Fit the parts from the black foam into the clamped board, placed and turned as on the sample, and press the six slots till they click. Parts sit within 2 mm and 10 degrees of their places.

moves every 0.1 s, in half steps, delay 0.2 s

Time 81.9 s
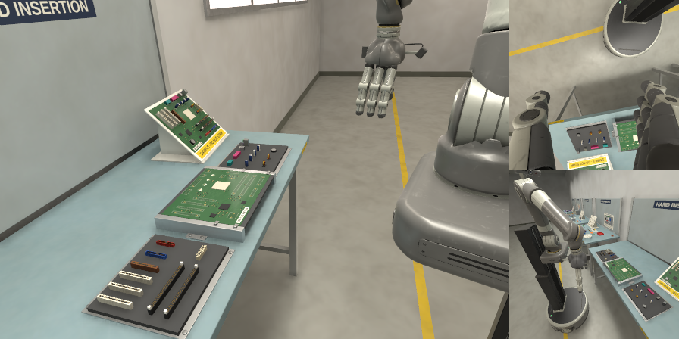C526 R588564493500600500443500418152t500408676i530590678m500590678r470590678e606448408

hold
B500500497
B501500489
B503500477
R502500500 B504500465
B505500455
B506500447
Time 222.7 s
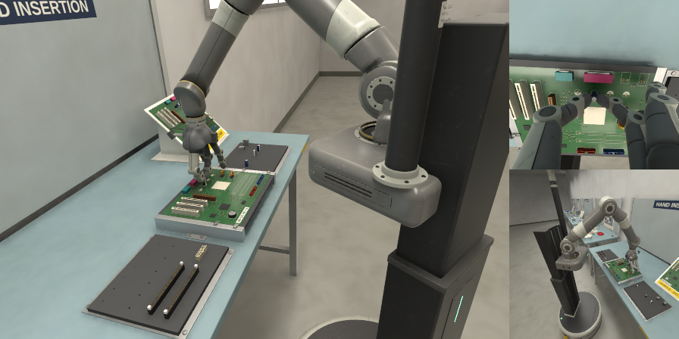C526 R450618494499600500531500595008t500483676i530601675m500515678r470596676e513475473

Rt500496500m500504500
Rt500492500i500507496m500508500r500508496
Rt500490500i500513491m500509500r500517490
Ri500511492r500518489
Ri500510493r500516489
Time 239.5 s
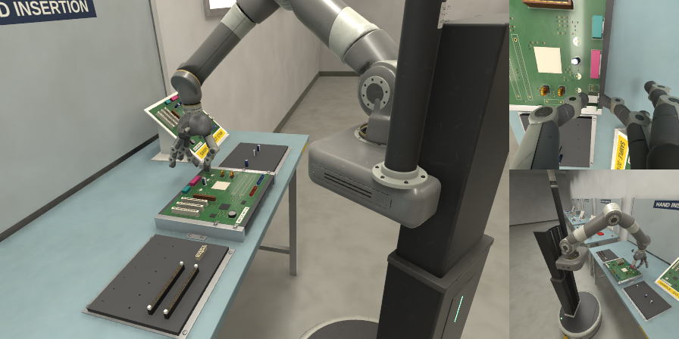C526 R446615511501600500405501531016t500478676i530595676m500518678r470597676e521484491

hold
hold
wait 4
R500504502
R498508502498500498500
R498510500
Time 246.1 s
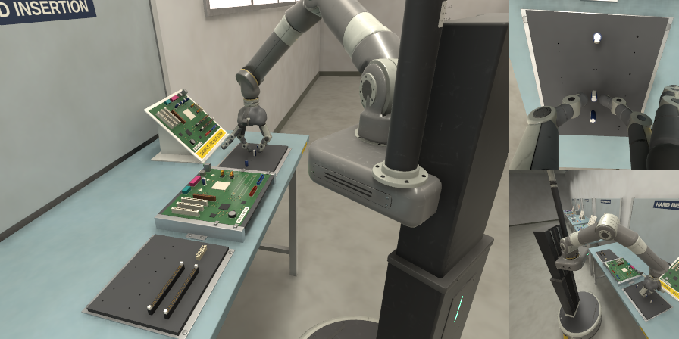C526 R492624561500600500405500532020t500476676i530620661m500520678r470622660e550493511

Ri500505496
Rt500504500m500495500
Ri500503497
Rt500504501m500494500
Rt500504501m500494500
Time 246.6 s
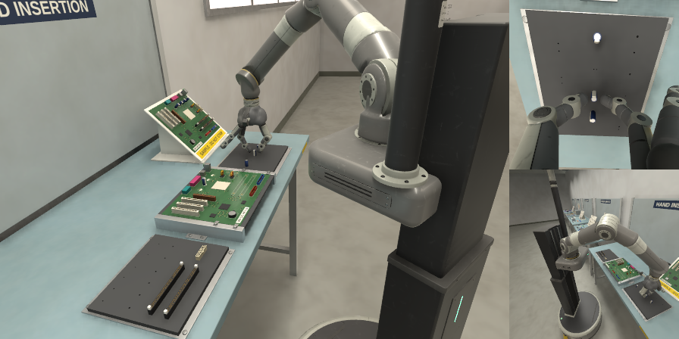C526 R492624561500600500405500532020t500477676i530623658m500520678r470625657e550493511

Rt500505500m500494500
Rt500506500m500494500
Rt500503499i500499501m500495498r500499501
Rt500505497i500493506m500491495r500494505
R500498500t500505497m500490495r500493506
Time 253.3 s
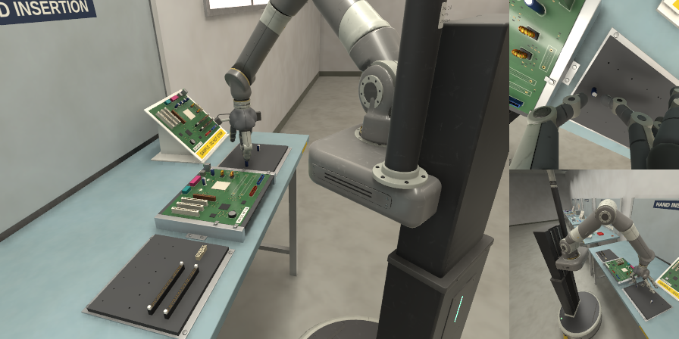C526 R484620538500600500479500598021t500477676i530625657m500521678r470622659e538479497

hold
hold
hold
hold
R498504500
R498510498
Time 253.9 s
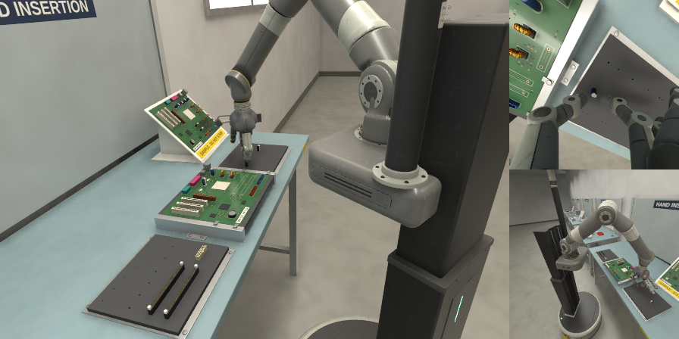C526 R484621538500600500480500598021t500477676i530625657m500521678r470622659e538479497

R500516498
R500516500
R500510500
R500504500
R500502500
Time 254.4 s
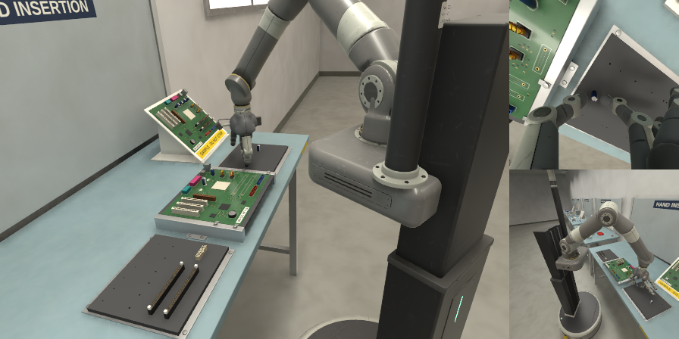C526 R484624538500600500480500598021t500477676i530625657m500521678r470622659e537481498

hold
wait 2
Rt500504500m500495500r500503497
hold
Rt500504500m500495500
Rt500504500m500495500r500503497
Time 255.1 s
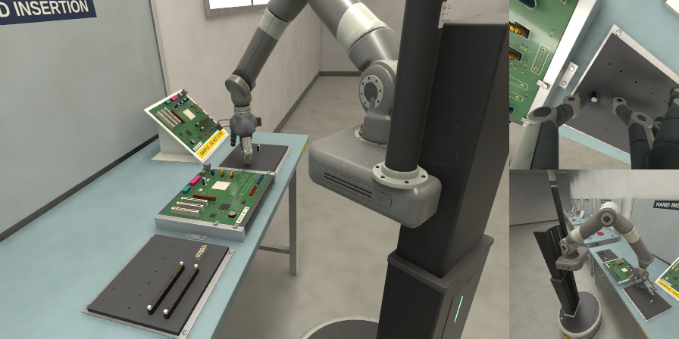C526 R484624538500600500480500598021t500477676i530625657m500521678r470622659e537481498

Rt500504500m500495500
Rt500504500m500495500
Rt500501500m500498499
Rt500503499i500497503m500494497r500502498
Rt500505498i500493506m500491496r500497502
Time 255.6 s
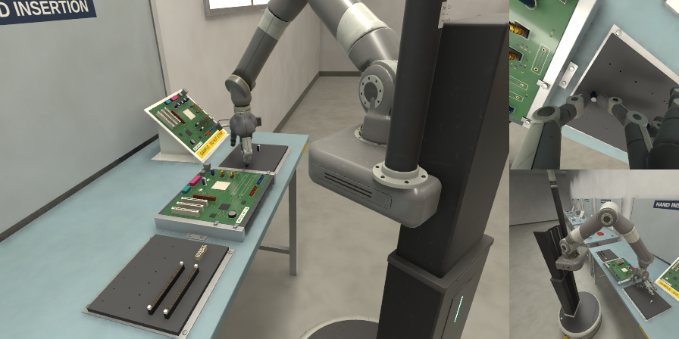C526 R484624538500600500480500598009t500482676i530625657m500514679r470621660e537481498

Ri500493506r500493505
R500498500t500506498i500492506m500491497r500493505
R500492500i500492506r500496503
R500484500i500492506r500499501
R500478500i500492505
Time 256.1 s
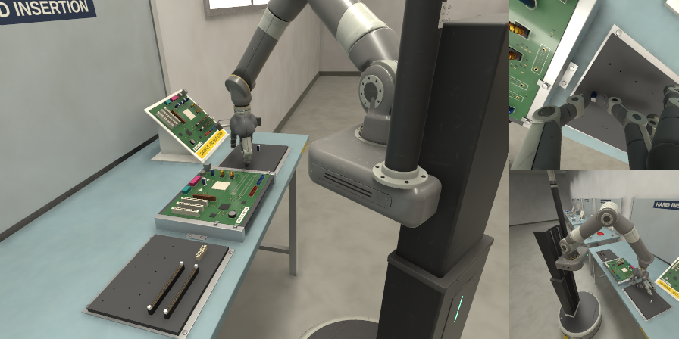C526 R484624538500600500480500598007t500482676i530618663m500513678r470610669e537481498

R499470496500496500500i500492505r500501499
R492458489500488500500i500492505
R479450476500470500500i500492505
R466450460498450498500i500492505r500497502
R452456448498432498500i500494503r500495503
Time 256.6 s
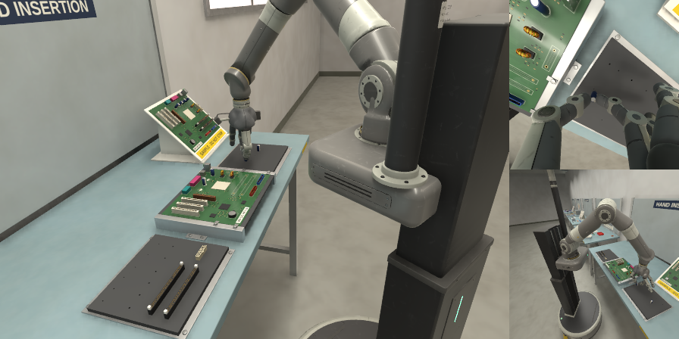C526 R483617537500600500475500597007t500482676i530606671m500513678r470608670e538477495

R443466436500420500500
R440476432500416500500r500498501e493496493
R440486430500414500500i500498501r500498501
R440500434498414500500
R440510432498416500500i500497501m500492497r500498501
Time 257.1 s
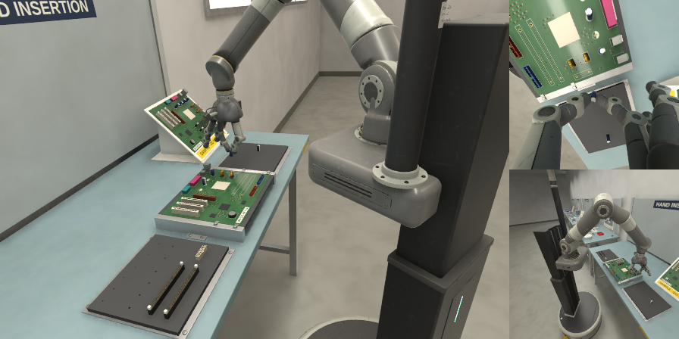C526 R470606521500600500421500561007t500482676i530597675m500513678r470603673e538472490

R445520438500424500500
R455530450500436500500
R471534467500456502500r500498501
R486534484500478502500
R495524493
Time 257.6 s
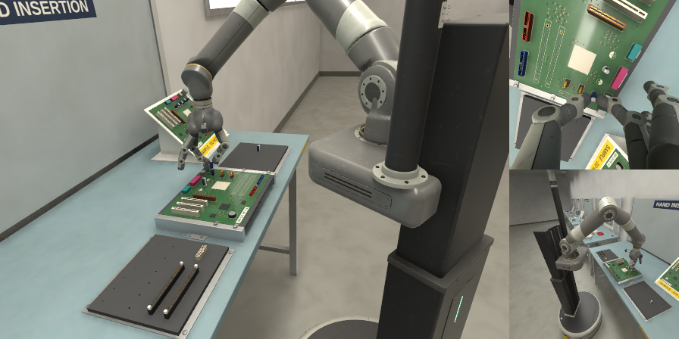C526 R454609504501600500401501490007t500482676i530594676m500513678r470602674e529478491

hold
R502502500500500500500
R502500500
hold
hold
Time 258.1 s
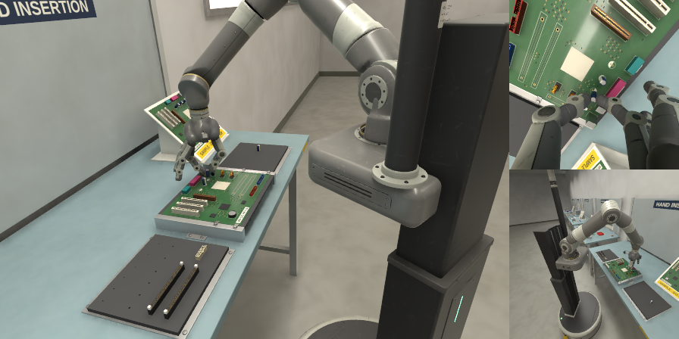C526 R452615502500600500402500480007t500482676i530594676m500513678r470600674e526481492

hold
hold
R498500500501498494500
R496502499500496488500
R496506499500498490500
R500506500
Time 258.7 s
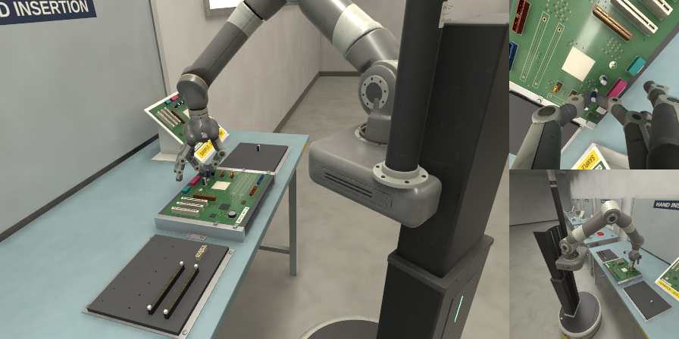C526 R452615502503600500402503479007t500482676i530594676m500513678r470600674e525481492

R502504500
R500506500
R498508500
R500506498
R502504498
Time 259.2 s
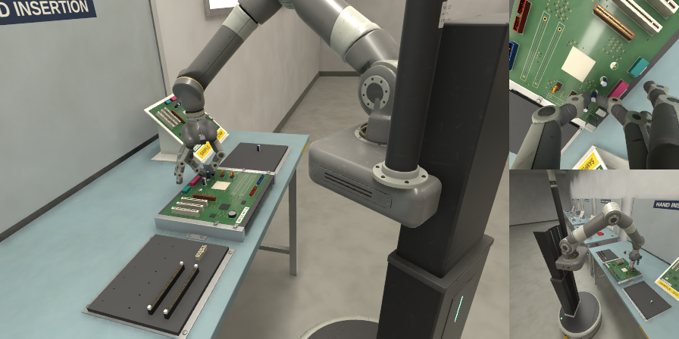C526 R452617502506600500403506478007t500482676i530594676m500513678r470600674e522484492

R500506500
hold
hold
hold
hold
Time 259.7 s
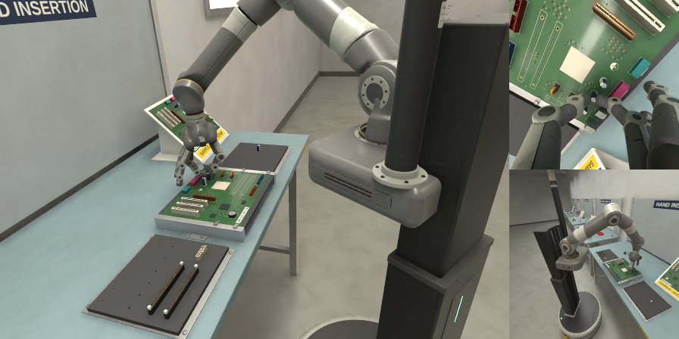C526 R452618501506600500403506478007t500482676i530594676m500513678r470600674e522484492

Rt500503499m500496499
Rt500499500m500499500
Rt500498500m500501500
Rt500497500m500503500
Rt500496500m500504500
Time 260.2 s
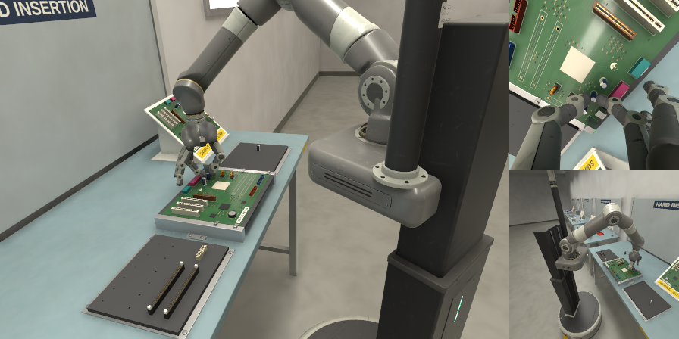C526 R452618501506600500403506478009t500481676i530594676m500514678r470600674e522484492

R502500500t500495500i500509496m500507500r500507496
Rt500497500i500519490m500505500r500514491
Ri500520489r500519487
Ri500516489r500516488
Ri500511492r500511491
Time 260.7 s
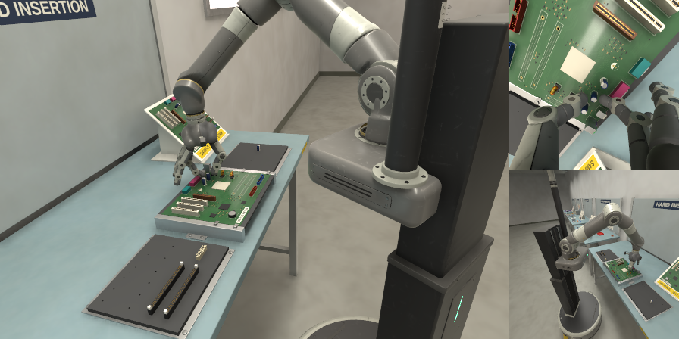C526 R452618502506600500403506478020t500477676i530607671m500520678r470609669e522484492

R500496500i500505496r500507494
R500488500
R505478507i500505496
R513470520i500505495
R529466545i500505496e539484512
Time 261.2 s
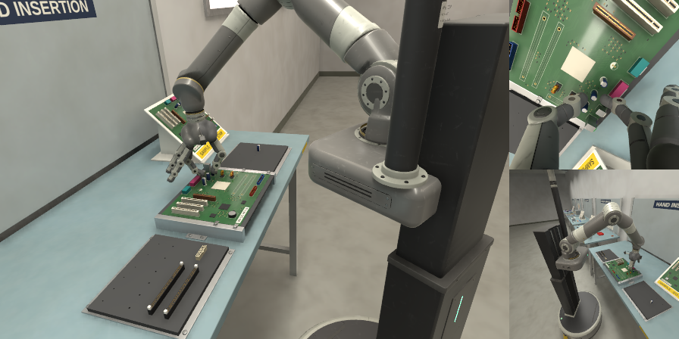C526 R452617502506600500403506478021t500477676i530619662m500521678r470623658e522484492

R547468574500500502500
R560476595i500505496
R564484606500500502500i500502498
R564492608499502504500
R566498608
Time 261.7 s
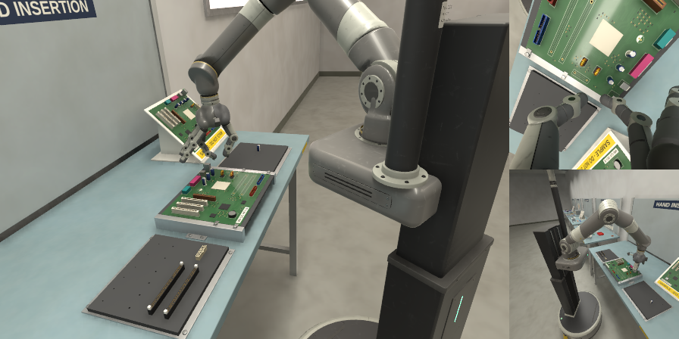C526 R463608520505600500403505478021t500477676i530625657m500521678r470624657e533479495

R568504608502500502500i500502498e549520534
R566508608502500502500
R566514606500502502500
R564522606500502502500
R559532599502500502500
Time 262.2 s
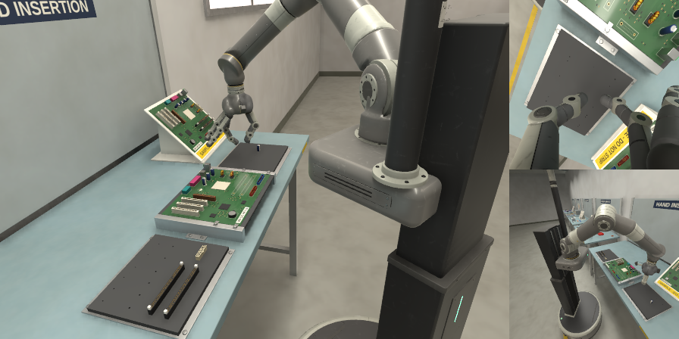C526 R482609550502600500402502479021t500477676i530622659m500521678r470624657e548484504

R553540586502500502500
R537540559
R518536529
R503524509
R500510500502500500500
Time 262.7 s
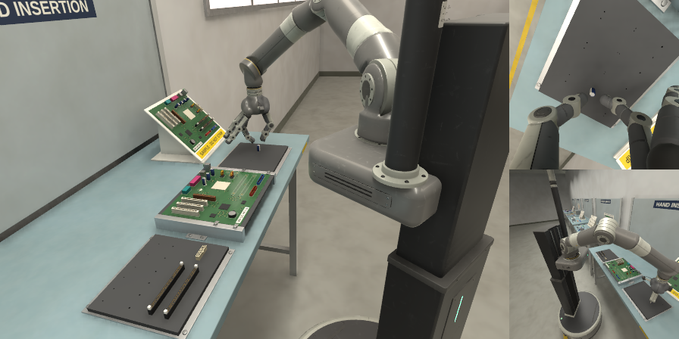C526 R495618573500600499402500480021t500477676i530622659m500521678r470624657e554496513

hold
R500498500
hold
R498500500
hold
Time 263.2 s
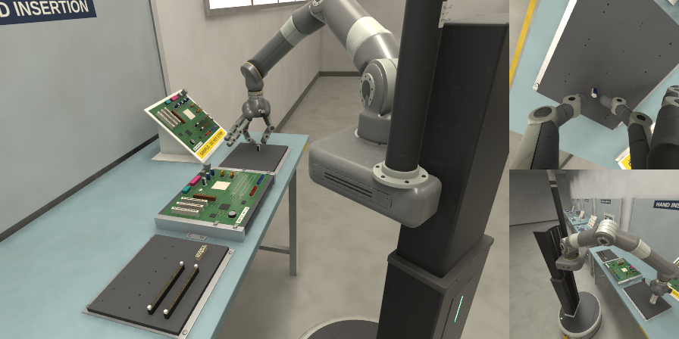C526 R496621573500600500402500480021t500477676i530622659m500521678r470624657e554498514

hold
R498506500500498500500
R498512500
R500514500500498500500
R500514500
R500512500
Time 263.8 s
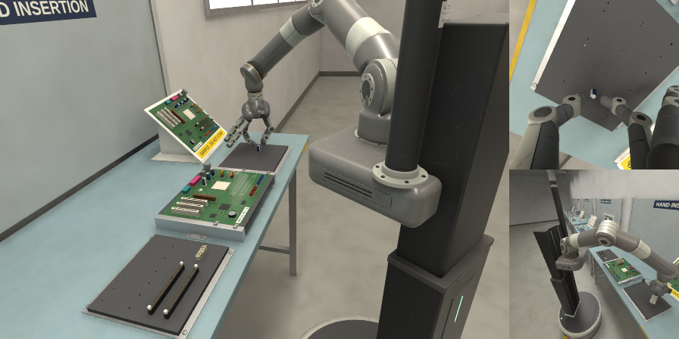C526 R495622573500600500402500479021t500477676i530622659m500521678r470624657e554499515

hold
R500502500
hold
hold
hold
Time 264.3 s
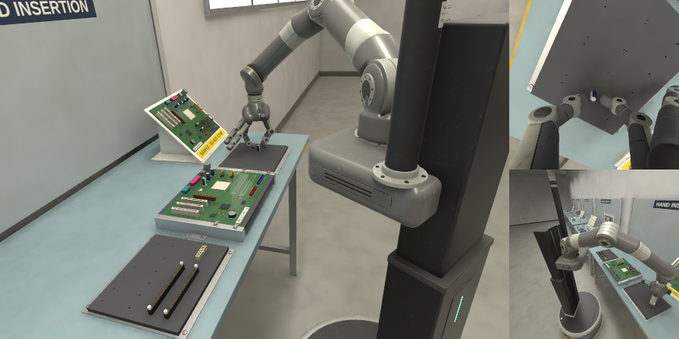C526 R495624573500600500402500478021t500477676i530622659m500521678r470624657e554501515

Rt500505500i500502498m500494500
hold
Rt500505500
Rt500505500m500494500
Rt500505500m500494500
Rt500501499m500498499
Rt500503498i500502498m500494497r500498502
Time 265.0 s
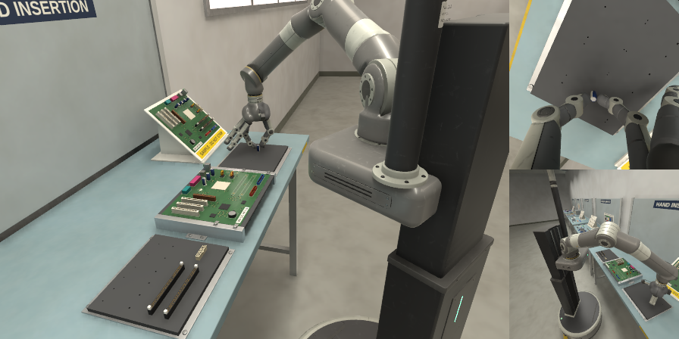C526 R495624573500600500402500478011t500481676i530622660m500515678r470624657e554501515

Rt500506497i500497503m500490495r500493506
R500498500i500493506m500491496e508502501
R500492500i500491507r500492506
R500484500i500492506r500492506
R500478500i500494505r500492506
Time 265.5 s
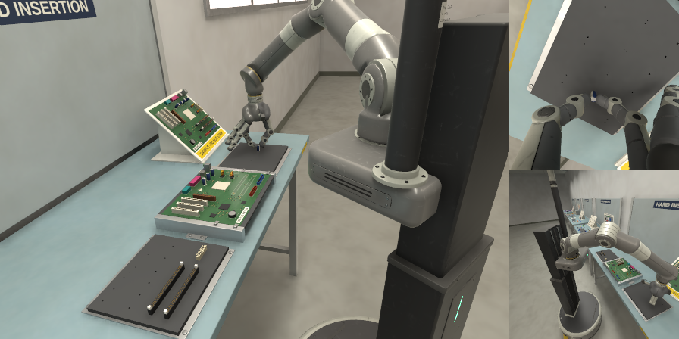C526 R495624573500600500402500478008t500482676i530619662m500513678r470619662e554501515

R498470498i500495503r500492505
R497458493r500492505
R486448473r500492505
R470448445r500492505
R456452422
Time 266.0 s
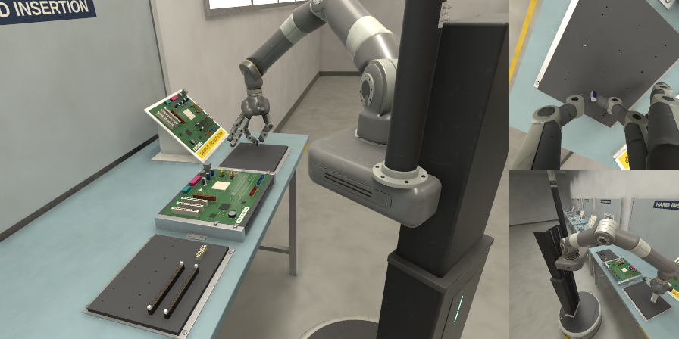C526 R495617573500600500402500478008t500482676i530605672m500513678r470607670e555496513

R447462404
R444470398e479456464
R442478395e477464468
R442484393
R440490393498502500500
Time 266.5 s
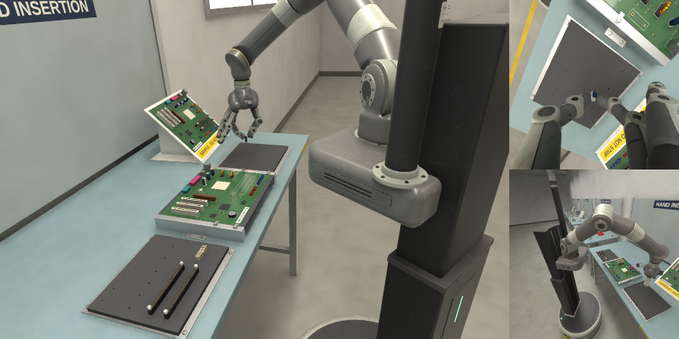C526 R483605550500600500402500478008t500482676i530602674m500513678r470600675e551482504

R440494393
R440496393
R440502393
R442508393e457496475
R442514395e455504479
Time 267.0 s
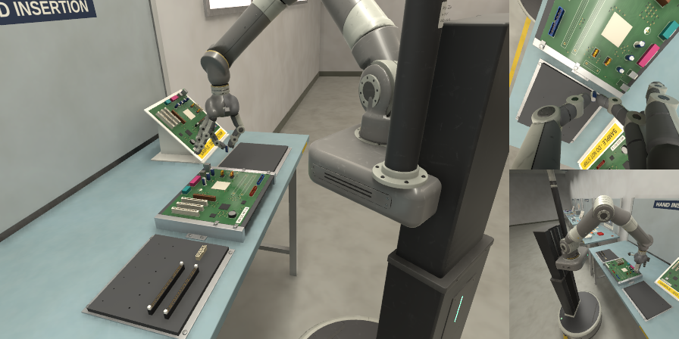C526 R466602521500600500402500479008t500482676i530602674m500513678r470600675e541474494

R442520397e447508477
R448528407e447512479
R460536425e452518484
R475538453e463522492
R489536480e477520502
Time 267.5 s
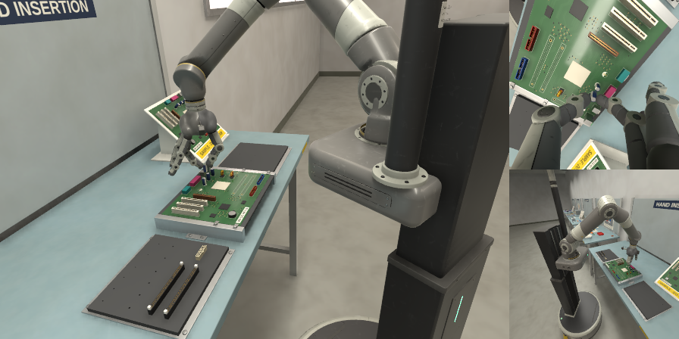C526 R451607492501600500402501479008t500482676i530602674m500513678r470600675e527475487

R497524495
hold
hold
hold
hold
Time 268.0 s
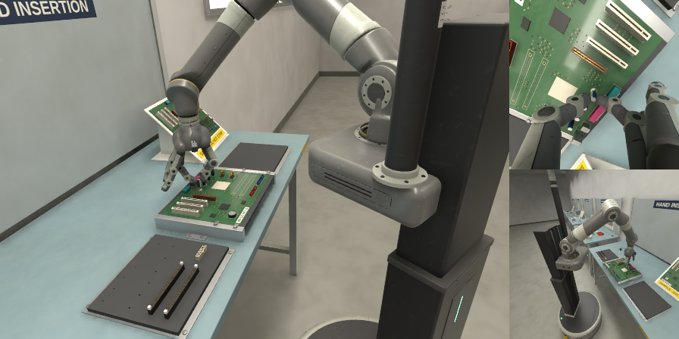C526 R447615485501600500402500479008t500482676i530602674m500513678r470600675e520480487

hold
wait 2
R500504502500500498500
R498508502501498494500
R498510500
R498508500
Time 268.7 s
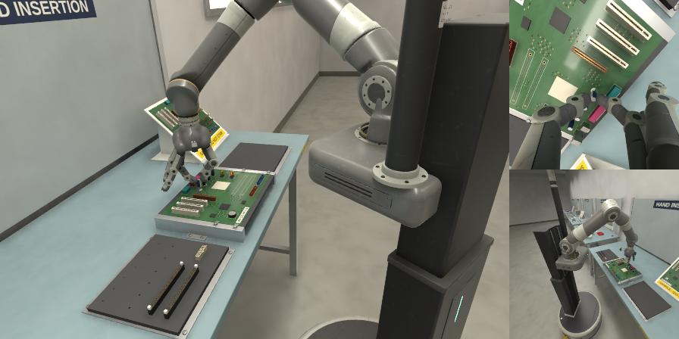C526 R447615486501600500402501479008t500482676i530602674m500513678r470600675e520480487

R502506500
R502506500
R500508500
R500506500
R500502500
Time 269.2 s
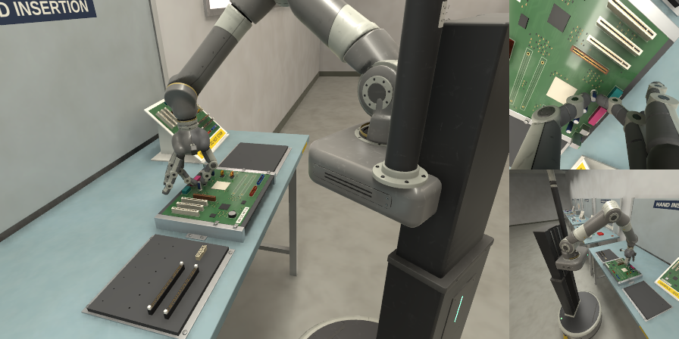C526 R447617486503600500402503478008t500482676i530602674m500513678r470600675e518482487

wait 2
Rt500503499i500503498m500496499
Rt500499500i500501500m500499500
Rt500498500m500502500
Rt500497500m500503500
Rt500496500m500504500
